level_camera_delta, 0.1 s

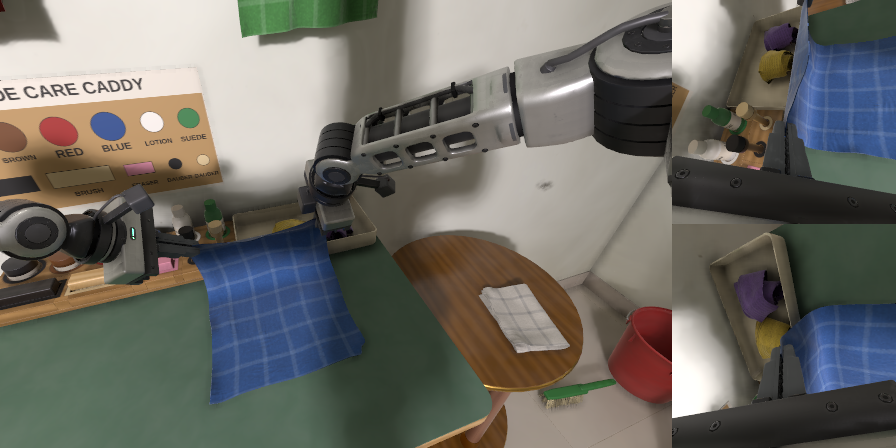R -29 352 481, -17 85 50, 28 52 -80, 2. L -242 354 404, 47 65 59, 28 53 -80, 2. Base. Head -10 37. Camera 1264, 0 60 80, 100 0 0

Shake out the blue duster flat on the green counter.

R500499500500500500501 L500500501500500500501 B500500500 E500500
